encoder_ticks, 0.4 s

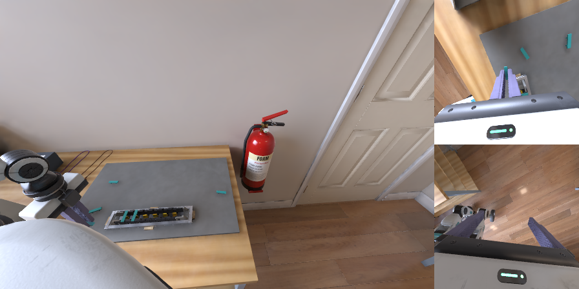R joints -10 109 28 117 -65 97 -145, 341 -378 294, 0 0 -100, 0 -100 0, 128. L joints 67 131 -99 126 86 -59 111, 132 532 63, 1 1 -100, 90 44 1, 9. Torso joints 338. Base. Head 31 37. Camera 144 45 561, 68 42 -60, 52 -85 0
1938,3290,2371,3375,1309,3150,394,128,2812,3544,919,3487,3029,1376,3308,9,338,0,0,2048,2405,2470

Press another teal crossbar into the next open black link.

1939,3292,2372,3374,1312,3151,394,128,2819,3521,956,3567,3004,1393,3088,0,336,0,0,2048,2405,2471
